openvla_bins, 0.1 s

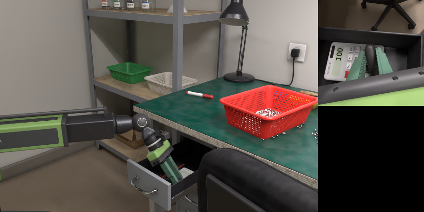R 69 279 1166, 54 84 3, -46 32 -83, 24. Camera 730, -1 -93 -36

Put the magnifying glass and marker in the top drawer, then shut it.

128 128 128 128 128 129 0
